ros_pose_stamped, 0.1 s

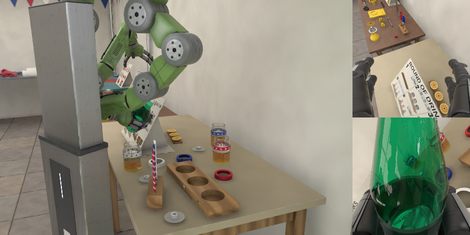R 246 -8 199, 89 -33 -31, -45 -51 -73, 0, tips 18 -8 143, 18 3 140, -18 6 142, -18 -4 142. L 481 308 416, 63 44 -64, 58 -82 0, 126, tips 18 74 147, 18 -74 147, -18 -74 147, -18 74 147. Base. Camera -633 -959 543, 72 65 -25, 67 -75 -1
right_pose: {position: {x: 0.2462, y: -0.0075, z: 0.1994}, orientation: {x: -0.658, y: 0.470, z: -0.568, w: 0.152}}
right_gripper: {position: 0.0000}
right_thumb: {thumb_x: 0.0184, thumb_y: -0.0081, thumb_z: 0.1432}
right_index: {index_x: 0.0184, index_y: 0.0027, index_z: 0.1395}
right_middle: {middle_x: -0.0184, middle_y: 0.0063, middle_z: 0.1424}
right_ring: {ring_x: -0.0184, ring_y: -0.0044, ring_z: 0.1418}
left_pose: {position: {x: 0.4810, y: 0.3085, z: 0.4163}, orientation: {x: -0.864, y: -0.274, z: -0.404, w: 0.127}}
left_gripper: {position: 0.1261}
left_thumb: {thumb_x: 0.0184, thumb_y: 0.0740, thumb_z: 0.1466}
left_index: {index_x: 0.0184, index_y: -0.0740, index_z: 0.1466}
left_middle: {middle_x: -0.0184, middle_y: -0.0741, middle_z: 0.1465}
left_ring: {ring_x: -0.0184, ring_y: 0.0741, ring_z: 0.1465}
base: {forward: 0.0000, left: 0.0000, turn_left: 0.000}

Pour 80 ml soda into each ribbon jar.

right_pose: {position: {x: 0.2496, y: 0.0107, z: 0.2016}, orientation: {x: -0.630, y: 0.440, z: -0.609, w: 0.197}}
right_thumb: {thumb_x: 0.0184, thumb_y: 0.0083, thumb_z: 0.1348}
right_index: {index_x: 0.0184, index_y: -0.0148, index_z: 0.1300}
right_middle: {middle_x: -0.0184, middle_y: -0.0190, middle_z: 0.1287}
right_ring: {ring_x: -0.0184, ring_y: 0.0202, ring_z: 0.1277}
left_pose: {position: {x: 0.4810, y: 0.3082, z: 0.4163}, orientation: {x: -0.864, y: -0.274, z: -0.404, w: 0.127}}
base: {forward: 0.0001, left: 0.0001, turn_left: 0.000}
